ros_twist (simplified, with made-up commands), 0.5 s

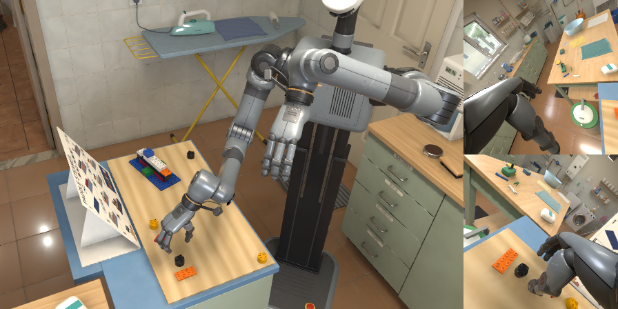R 573 -325 89, 0 0 -100, 81 -59 0, 52, tips 17 12 123, 27 81 124, 6 81 125, -13 40 67. L 593 -44 538, 0 0 -100, -100 0 0, 96, tips 17 13 122, 29 -106 123, 6 -107 125, -18 -107 121. Camera 1415 114 1191, -75 -25 -62, -35 93 5

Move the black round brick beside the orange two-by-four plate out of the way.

right_twist: {linear: {x: 0.019, y: 0.017, z: -0.047}, angular: {x: 0.01, y: -0.01, z: -0.02}}
right_gripper: {position: 0.052}
right_thumb: {thumb_x: 0.000, thumb_y: 0.000, thumb_z: 0.000}
right_index: {index_x: 0.000, index_y: 0.000, index_z: 0.000}
right_middle: {middle_x: 0.000, middle_y: 0.000, middle_z: 0.000}
right_ring: {ring_x: 0.000, ring_y: 0.000, ring_z: 0.000}
left_twist: {linear: {x: 0.000, y: 0.000, z: 0.000}, angular: {x: 0.00, y: 0.00, z: 0.00}}
left_gripper: {position: 0.096}
left_thumb: {thumb_x: 0.000, thumb_y: 0.000, thumb_z: 0.000}
left_index: {index_x: 0.000, index_y: 0.000, index_z: 0.000}
left_middle: {middle_x: 0.000, middle_y: 0.000, middle_z: 0.000}
left_ring: {ring_x: 0.000, ring_y: 0.000, ring_z: 0.000}
